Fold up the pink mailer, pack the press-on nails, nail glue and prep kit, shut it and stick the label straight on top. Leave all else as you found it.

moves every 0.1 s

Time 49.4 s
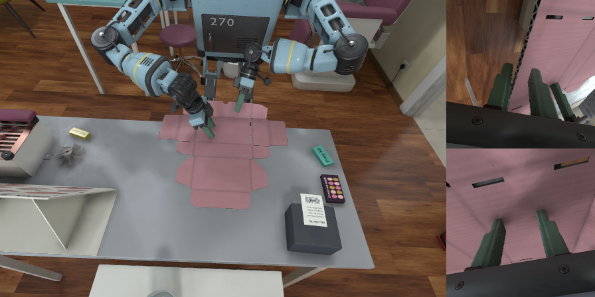C553 R494666392543590499503500600040e406609434 L516662415474580446497444417021e601599418

L500504497
L500504501
hold
R499509503 L500503500502499500500
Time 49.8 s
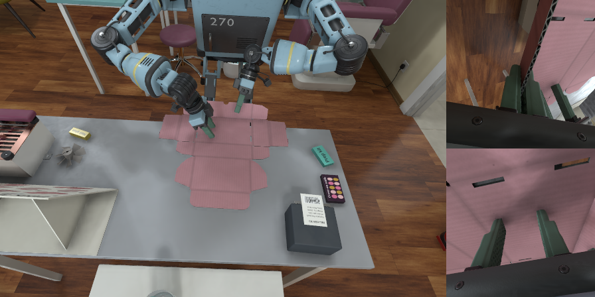C553 R494666392543590499503500600040e406609434 L516663415474580446496443418003e601600419

R491496504 L500502499510499500500e503491499
R482480504501500501510e485485506 L500502497517499499500
R475465501502500499500e480479508 L500502497521499499500
R471463500505500498500e479480510 L500502497521499500500
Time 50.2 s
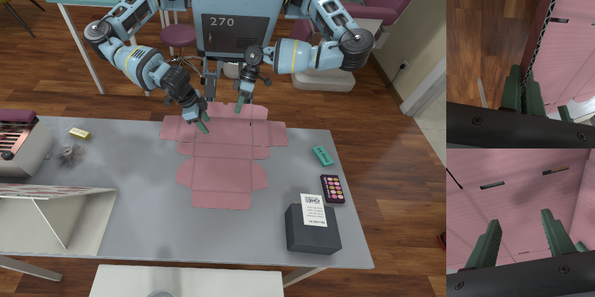C553 R487658393543590500503499600050e400604437 L516662414476589462496460408003e603594418

R467468499509501496500 L500503498520499500500
R464470496511501495500 L500505498518500500500
R462474496513501495500 L500508498515500500500
R462474496514502495500 L500511498511499501500
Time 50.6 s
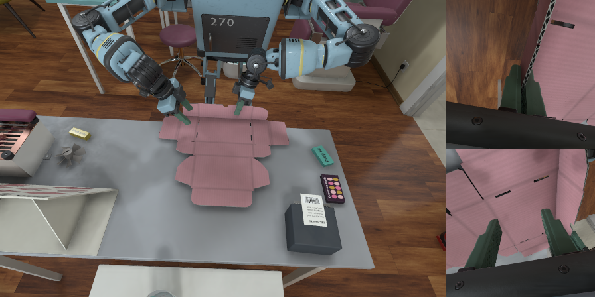C553 R471644391549586513504483598050e393598441 L516663413477596485496484401003e604591418

R465475494514502494500 L500513498507499501500
R471479492514502494500 L500514499
R481486487515502494500 L500514498
R490492483515502494500 L500514496501500501500
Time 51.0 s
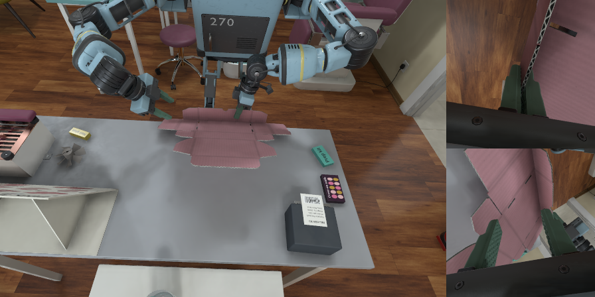C553 R459635387557577530505461592050e393596440 L516667411476597490497489401003e604594418

R498496481515501494500 L500513495
R502499482513501494500 L500511494
R502501489508501497500 L500509493
R500501496 L500508493
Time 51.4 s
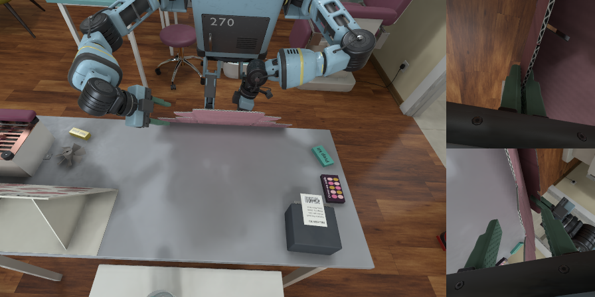C553 R459634381563565542502444583050e404597432 L516670410476597490497489401003e604596419

Re500496499 L500508494
hold
hold
hold
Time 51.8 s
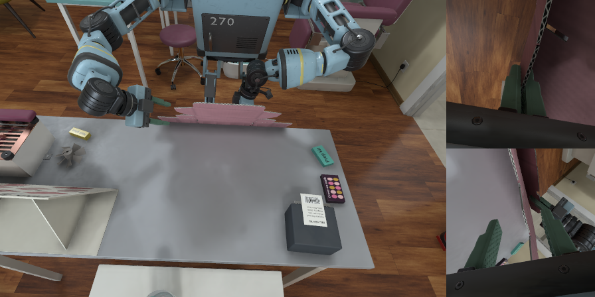C553 R458633381562566542502444583050e404596432 L516670410476597490497489401003e604596419

hold
hold
R500501497
R500502497
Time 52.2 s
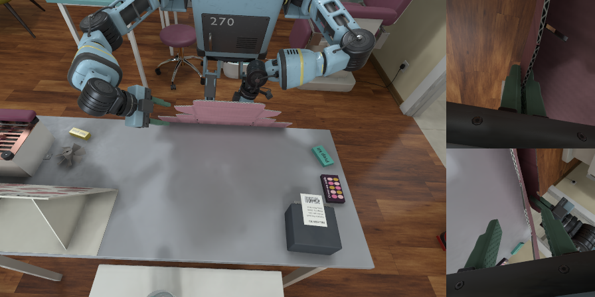C553 R458634381562566542503444583050e404596431 L516670409476597490497489401003e604596419

hold
hold
hold
hold
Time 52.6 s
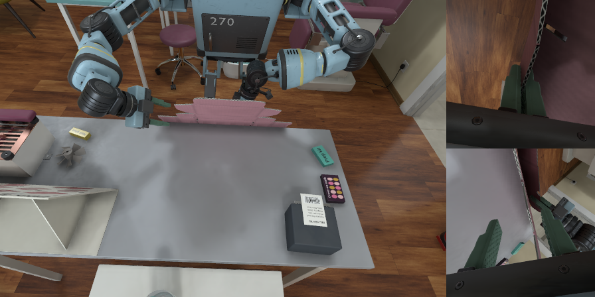C553 R458634380562566542503444583050e404596431 L516670409476597490497489401003e604596419

hold
hold
hold
hold
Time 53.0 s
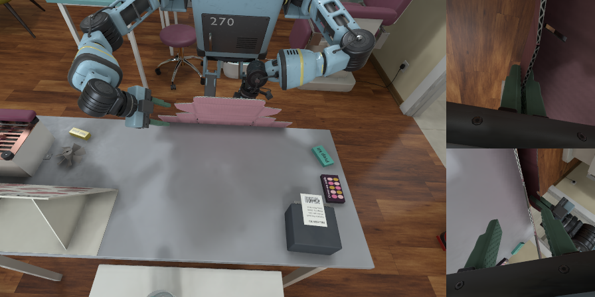C553 R458634380562566542503444583050e404596431 L516670409476597490497489401003e604596419

hold
hold
hold
hold
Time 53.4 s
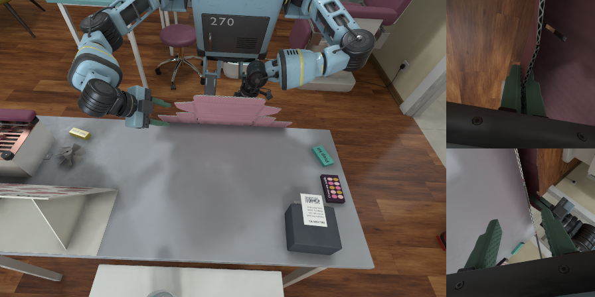C553 R458634380562566542503444583050e404596431 L516670409476597490497489401003e604596419

hold
hold
hold
hold
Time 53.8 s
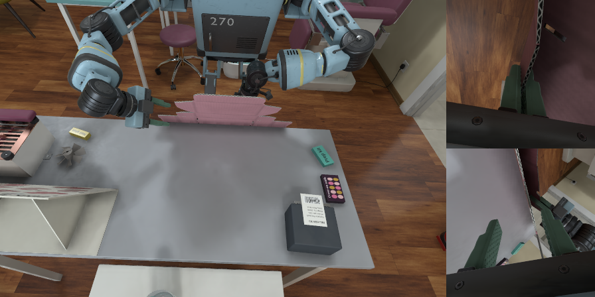C553 R458634380562566542503444583050e404596431 L516670409476596490497489401003e604596419

hold
hold
R516505509502500500500
R531510518502499501460
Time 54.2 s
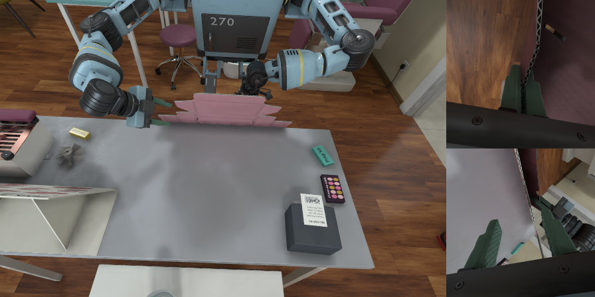C553 R461634382562565543503444583050e404597432 L516670409476597490497489401003e604596419

R530514517501499501460
R519514511501500500460
R509510505501500500500
R502504501
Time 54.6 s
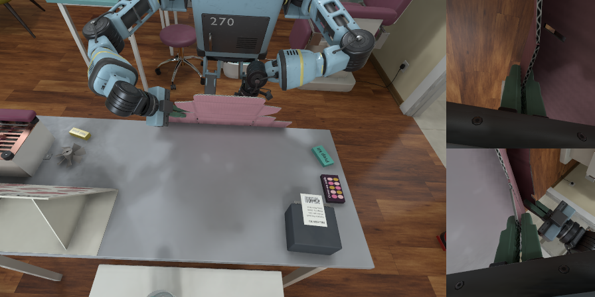C553 R470640388561566544503443582002e403601433 L516671409476597490497489401003e604596419

hold
R501502499
R501505494499500500500 L500502498499499501500
R500509489 L500501500498499502500
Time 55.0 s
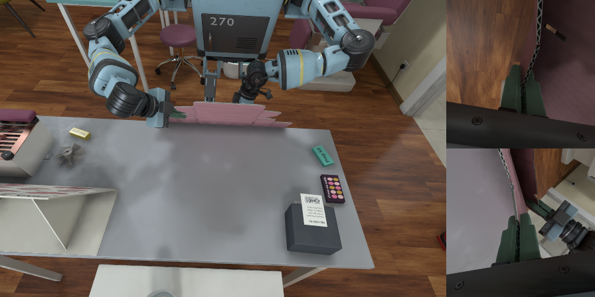C553 R470641387561566544502443582002e404601433 L516670410476596490497488401003e604596419

R500515485498499500500 L500498501497498502500
R499520483496500500500e511503493 L500497502496498501500
R499525484495500500500e510504495 L500495501495499501500
R500528485494500500500 L500495500495499501500
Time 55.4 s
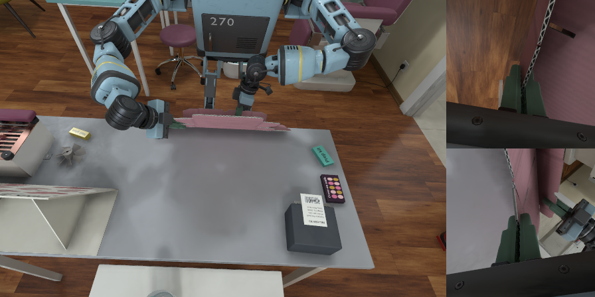C553 R470647380562566542500446584002e410602429 L516668413476596485497484401003e604595419

R500531487494501501500 L500494499495498501500
R500533490495501501500 L500495498494498501500
R501532494495501501500 L500497496494498501500
R501530497495500500500 L500499495495498501530
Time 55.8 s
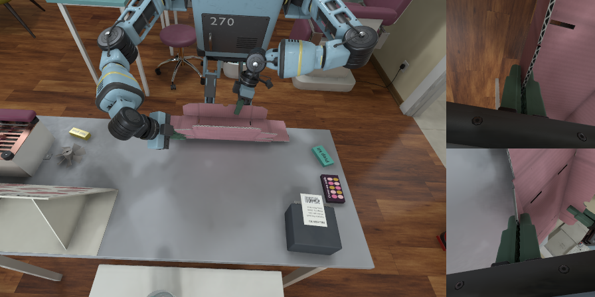C553 R470657377562569538500451587002e414606428 L516663415476595479497478403003e604593419

R501522499495500500500
R501512500494501501500
R500506501491501502500
R500505502487501502500 L501496502501500500500e500494499
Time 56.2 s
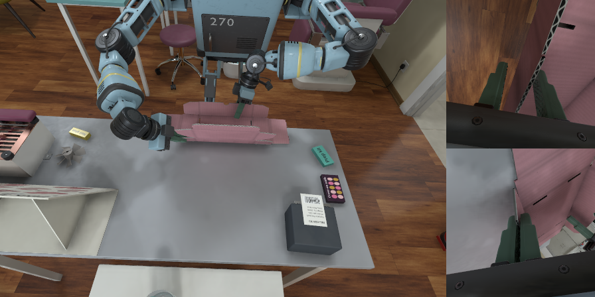C553 R470660377563571532499459591002e411608431 L516664413476594477499476403033e604594419

R500505503484501502500 L507482506507500500500e509483500
R500506503482501503500e472497519 L516468509513500500500
R500506503481501503500 L528465507514501502500
R500507503480500503500 L537468503513501505497
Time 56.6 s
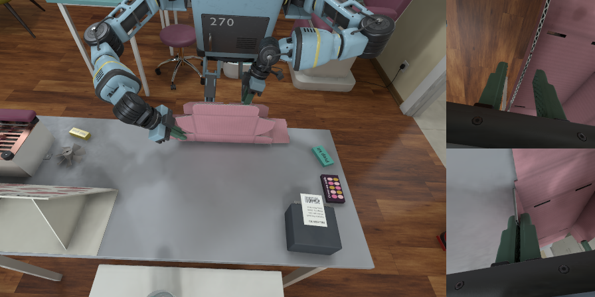C553 R470659379563576514500483598002e400607438 L525651417474596494499493400033e613586421

R500507503480501503500 L543473499512500507500
R500508503481501503500 L545478494509500507500
R499508503481501503500 L545486486504500507500
R499509503481501503500 L545493480500500507500
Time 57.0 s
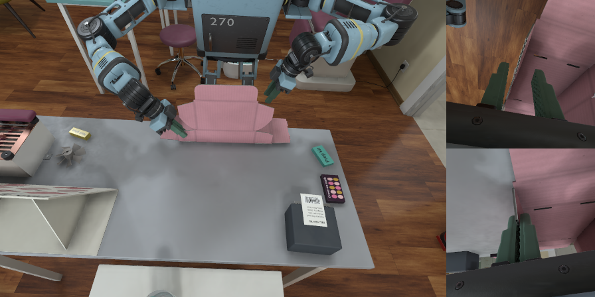C553 R470659381563577491501511599002e391608447 L545643413463593503499503400030e635583437

R499509503482501503500 L539497480498500505500e530498532
R498510503482501503500 L530498483497500504500
R498510503482500503500 L517499489
R498510503483500502500
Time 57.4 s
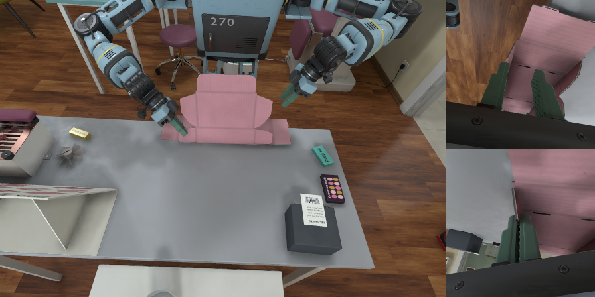C553 R470659383563572470501538593002e385608455 L556642408458591500499500400030e645583448

R498510503484501502500
R498511503484501502500e492502515
R498511503483500502500
R498511504484500501500
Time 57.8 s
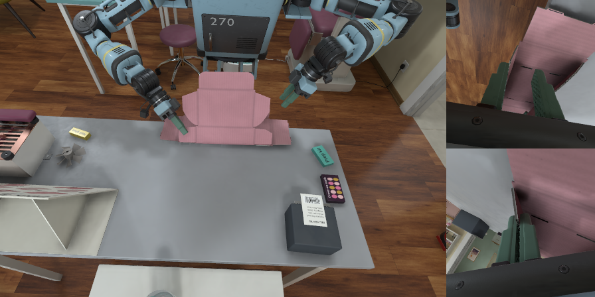C553 R470660385562561451501562578002e381609462 L556642408458591500499500400030e645583448

R498511504485500501500
R499510504486500501500
R499509503492500500500
hold
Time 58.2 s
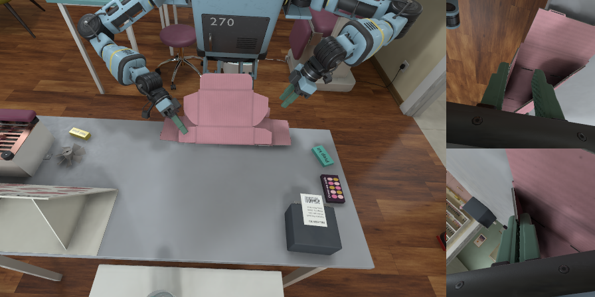C553 R470661385562552441501575566002e381615468 L556642408458591500499500400030e644583448

hold
hold
hold
hold
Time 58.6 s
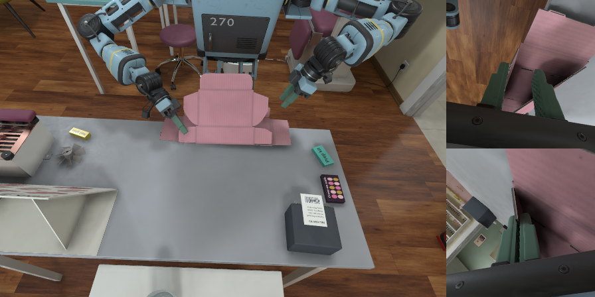C553 R470661385562552441501575566002e381615468 L556642408458591500499500400030e644583448

hold
hold
hold
R499507501503500500500
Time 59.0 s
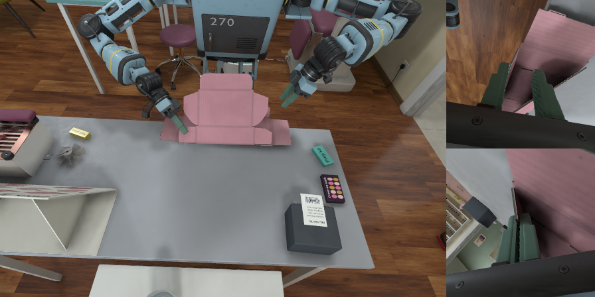C553 R470661385562552441501575566002e381615468 L556642408458591500499500400030e644583448

R499506499512500500500
R498504497522500500500
R498504495526500500500
R498505495527501500500
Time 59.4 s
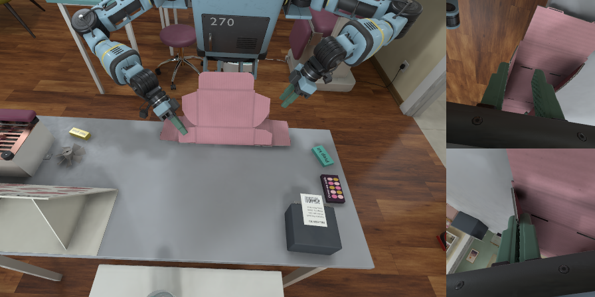C553 R470660384562566458501553585002e381607460 L556642408458591500499500400030e644583448

R498506495527501500500
R498507495527500501500
R498508495527500501500
R499508495527500501500
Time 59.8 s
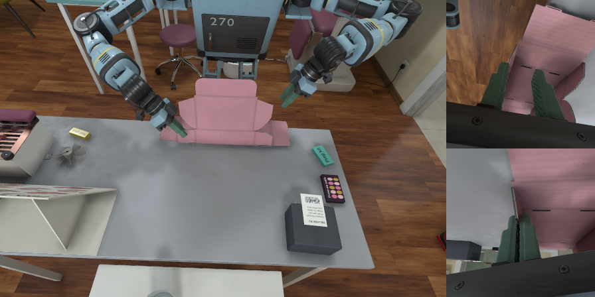C553 R470658381563576487501517599002e388606450 L556642408458591500499500400030e644583448

R499509496527500502500
R499510496527500502500
R499511496527500502500e531500470
R499511497525499502520e532499472
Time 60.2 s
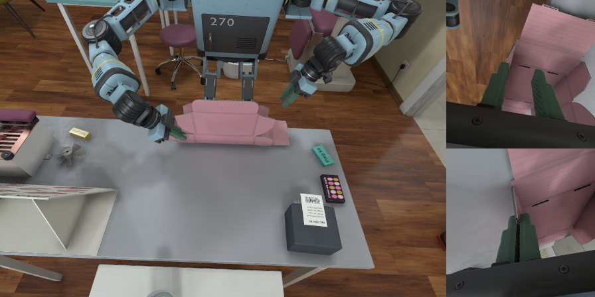C553 R470659378564575517501478597002e399606438 L556642408458591500499500400030e644583448

R500511499515499502500
R501506500
hold
R498498500500500501500 L498500500500500500510
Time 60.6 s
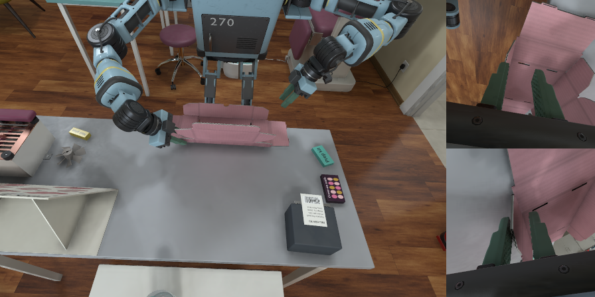C553 R470661378562574524500469595022e405606434 L556642408458591500499500400030e644583448

R492491497 L486502495
R484482493 L473503489
R477479492496500500500 L463504486
R476481493493500500500 L457504485e465501466
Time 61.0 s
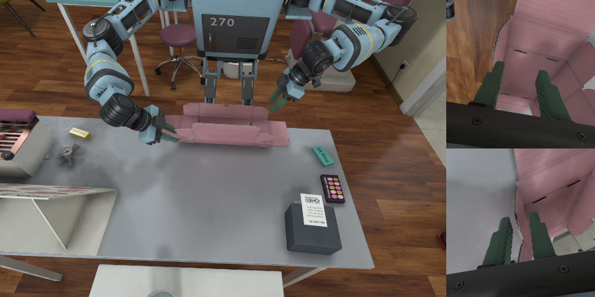C553 R462654375562576521501473596022e402603435 L543643403458591501499500400040e637584439

R480488495489500499500 L454504484e462501467
R485497496486500499478 L455504483e462502471
R487504495485500499500 L456506484e460504474
R489506493486500499500 L457509485e459506477
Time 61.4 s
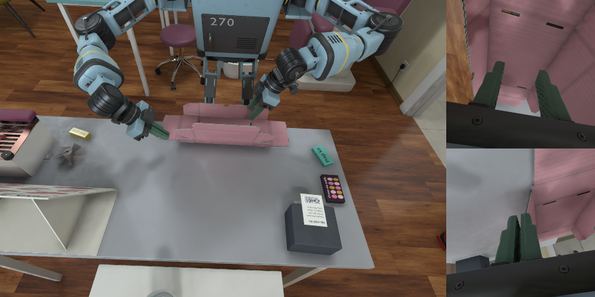C553 R456652373564577505500493600000e394602441 L523646395459591500499500400040e620585425

R495509487490500499500 L462520489e464512483
R502510482 L469532493e469517488
R504506488499500500500 L480537496
R502502496 L488537499
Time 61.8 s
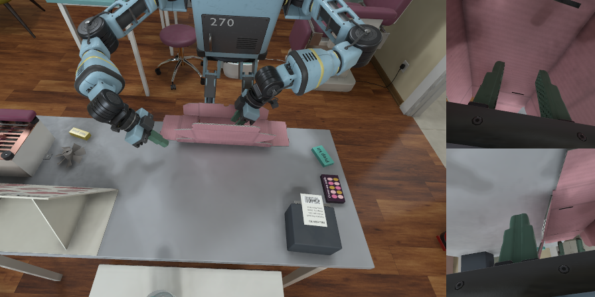C553 R456655367564577500500500600000e396604440 L511659392459591500499500400040e606592419

L492527501
L496518501
L498514500
L499513500
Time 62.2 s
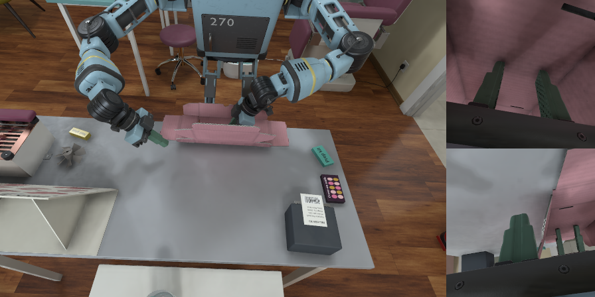C553 R456655367564577500500500600000e396603440 L509666392458591500499499400040e603597419

L499510500
hold
hold
hold
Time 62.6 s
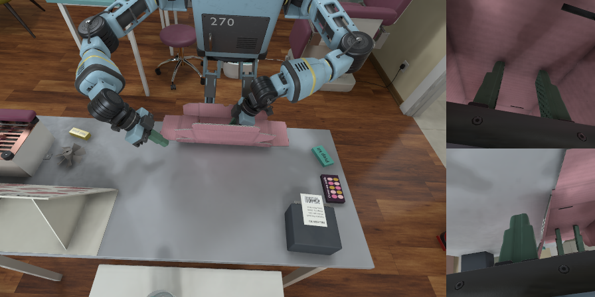C553 R456655367564577500500500600000e396604440 L509666392458591500499499400040e603597419

R507509501500502499500
R515517504500504499500
R521522504500503500500
R522521504
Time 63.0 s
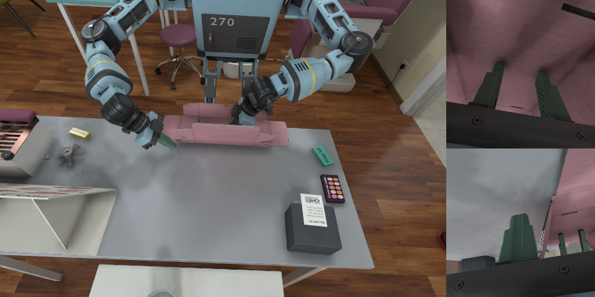C553 R463662369565576497504500600000e397607441 L509666392458591500499499400040e603597419

R517513516499500500500e494503508
R509501527498500500500
R506493527496500500500
R508491522495500500500 L499510500
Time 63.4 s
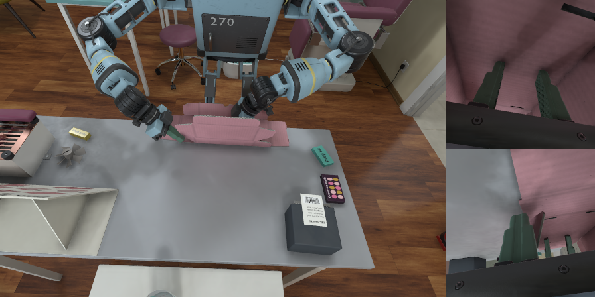C553 R468662380564576493504505600000e392607446 L509666392458591500499499400040e602597419

R513491515494500500500
R519494512495500500500
R524497509495500500500
R526500505495500500500
